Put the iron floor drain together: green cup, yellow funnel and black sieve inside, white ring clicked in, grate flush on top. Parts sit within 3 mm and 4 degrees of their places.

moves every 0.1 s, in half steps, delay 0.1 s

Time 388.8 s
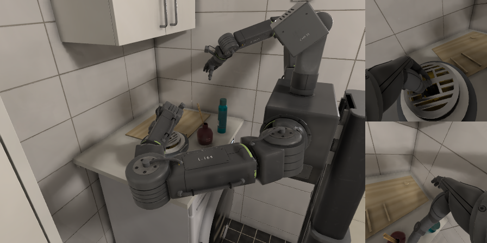C528 R527581518466594498494500600081t512469589i518610590m504610591r490611587l474605570e618526505 L478620448521591537587499451000t513466603i514453604m506462553r491465547l482465543e480587345

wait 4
L504500497502500500500
L504504497
L504508497504500499500
L504510497504500499500
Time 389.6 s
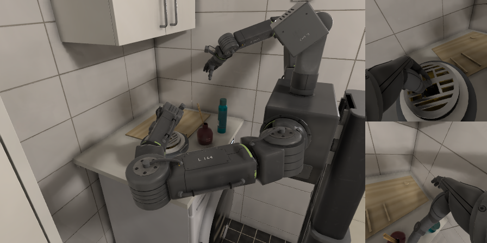C528 R527581518466594498494500600081t512469589i518610590m504610591r490611587l474605570e618526505 L478621448522590537587500451000t513466603i514453604m506462553r491465547l482465543e480587345

L504512497
L502512498
L502512498
L502508498
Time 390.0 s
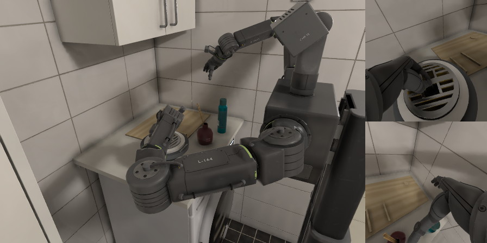C528 R527581518466594498494500600081t512469589i518610590m504610591r490611587l474605570e618526505 L478623448522590538587500451000t513466603i514453604m506462553r491465547l482465543e481589344

L502508498
hold
L502496498
hold
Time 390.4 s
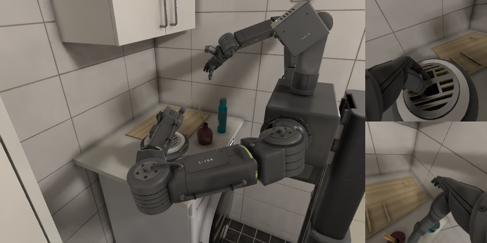C528 R527581518466594498494500600081t512469589i518610590m504610591r490611587l474605570e618526505 L478624448522590539587500451000t513465602i514453604m506462553r491465547l482465543e481590344

hold
hold
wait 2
L502494500t504473484r500499500
Lt503480490i504520489m500500501r500499501l500500501
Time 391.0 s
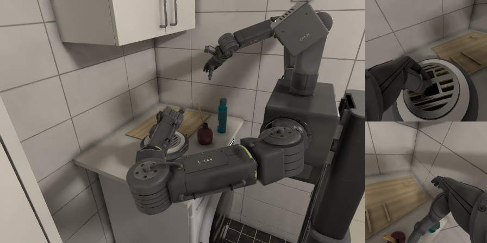C528 R527581518466594498494500600081t512469589i518610590m504610591r490611587l474605570e618526505 L478624448522590538587500451000t513466603i514453604m506462553r491465547l482465543e481590344

Lt500505500i500498499m500503504r500501503l501501503
L502490498t500526503i499477502m500501508r500501506l501502506
L504470497502500500500t500531502i499471502m500501505r500501504l500501504
L505448493506500497500t500527501i499474501
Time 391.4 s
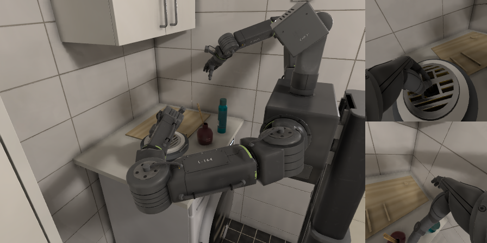C528 R527581518466594498494500600081t512469589i518610590m504610591r490611587l474605570e618526505 L478623449522590539587500451001t513471603i514450604m506464557r491466550l482466546e481589344

L515420480511500492500t500513499i500489499m499500503r500500502l500500501
L527400464519500489500t500504499l500500501
L543394446524500487500
L554400434526500486500m500500501r500500501l500500501e525470418
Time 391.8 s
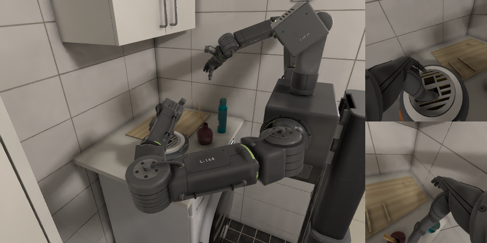C528 R527581518466594498494500600081t512469589i518610590m504610591r490611587l474605570e618526505 L480612446524587544587500451039t513496604i513425605m505464561r491466554l482467548e481585340

L555416432522500487500
L550432439517500490500
L535458459r500501501l501500501
L519478479
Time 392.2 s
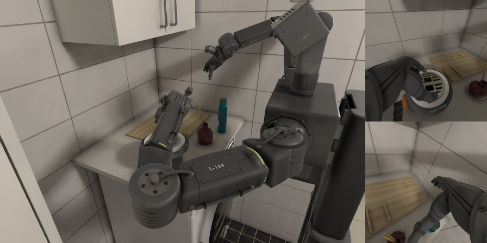C528 R527581517466594498494500600081t512469589i518610590m504610591r490611587l474605570e618526505 L489597436530578555587501451039t513496604i513425605m505464562r491466555l482467549e486581327

L509492493502502498500
L504498497
hold
hold
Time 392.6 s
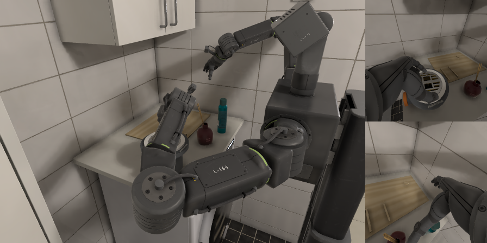C528 R527581518466594498494500600081t512469589i518610590m504610591r490611587l474605570e618526505 L491594434531577556587500451039t513496604i513425605m505464562r492467556l482467550e487580324

hold
hold
hold
hold
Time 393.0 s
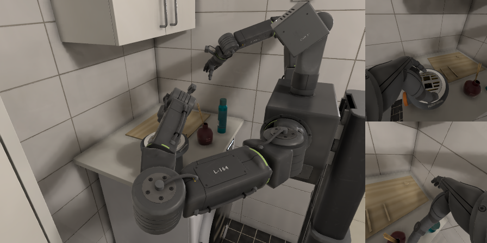C528 R527581518466594498494500600081t512469589i518610590m504610591r490611587l474605570e618526505 L491594433532577556587500451039t513496604i513425605m505464562r492467556l482467550e487580324

hold
hold
hold
hold
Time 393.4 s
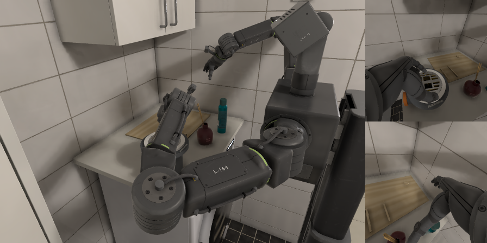C528 R527581518466594498494500600081t512469589i518610590m504610591r490611587l474605570e618526505 L491594433532577556587500451039t513496604i513425605m505464562r492467556l482467550e487580324

hold
hold
hold
hold
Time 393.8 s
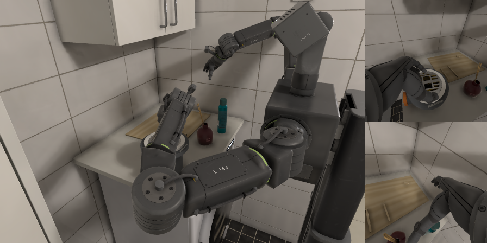C528 R527581518466594498494500600081t512469589i518610590m504610591r490611587l474605570e618526505 L491594433532577556587500451039t513496604i513425605m505464562r492467556l482467550e487580324

done
